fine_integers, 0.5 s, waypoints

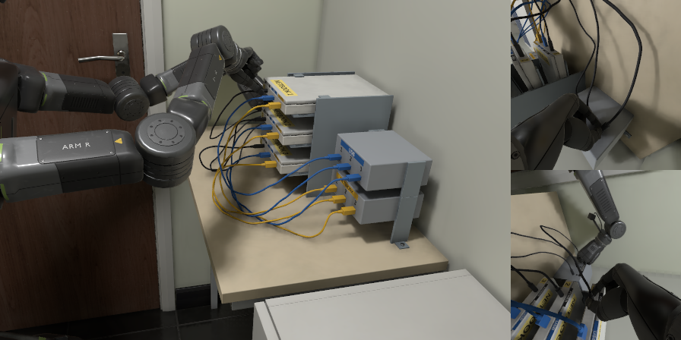R 663 164 234, 76 2 -65, 4 100 8, 0, tips 20 36 124, 17 56 125, 6 45 63, -10 43 56, -22 42 51. L 773 389 99, 80 27 -54, -2 91 42, 0, tips 13 -41 122, 17 -50 124, 7 -45 63, -10 -43 56, -22 -41 51. Base. Camera 330 -893 576, 27 85 -46, 96 -28 4
66343,16360,23437,941,22825,726,0,1970,3643,12390,1742,5596,12509,646,4491,6258,-1010,4338,5575,-2170,4152,5110,77323,38927,9896,2197,21758,4916,0,1325,-4134,12201,1696,-5012,12374,660,-4476,6268,-1009,-4305,5586,-2172,-4136,5090,0,0,0

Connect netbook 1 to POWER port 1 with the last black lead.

67438,15826,23415,1047,22759,643,0,1902,5585,11682,1993,3708,11668,645,4494,6251,-1026,4370,5548,-2110,4107,5163,77764,39167,9732,2193,21753,4962,0,1568,-4453,12304,1658,-5192,12452,660,-4376,7468,-1009,-4005,6586,-2072,-3936,5989,-24,-1,6
